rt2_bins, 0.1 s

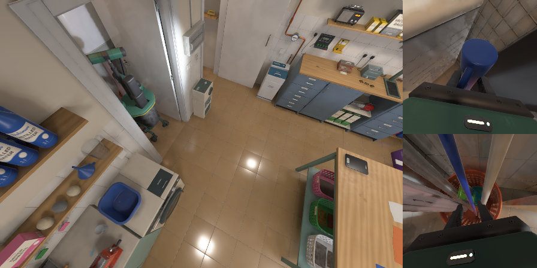R 635 -351 548, 24 -33 -91, -91 -40 -9, 40. L 611 253 838, 59 26 -76, 61 -76 22, 41. Base. Camera -1507 822 2335, 21 -43 -88, -89 -45 1

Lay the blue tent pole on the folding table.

0 130 125 126 128 128 128 162 128 128 128 128 128 128 182 128 128 128
